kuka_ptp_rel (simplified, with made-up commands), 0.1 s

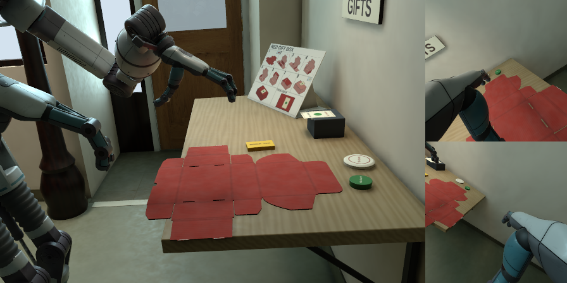R joints -12 46 41 133 58 -86 9, 418 -514 290, 0 0 -100, 100 0 0, 119, tips 21 -45 130, 30 159 130, 6 160 131. L joints 49 24 -49 119 20 -97 55, 612 -14 235, 1 -7 -100, -100 5 -2, 119, tips 21 44 130, 30 -159 130, 6 -160 132. Torso joints 552. Base. Camera 699 -1012 517, -4 93 -36, 100 2 -7

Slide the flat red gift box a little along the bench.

R: PTP_REL {A1 -0.04, A2 -0.03, A3 -0.04, A4 -0.05, A5 -0.03, A6 0.03, A7 -0.04}
L: PTP_REL {A1 -2.51, A2 1.16, A3 2.54, A4 0.46, A5 -0.19, A6 2.31, A7 -2.32}
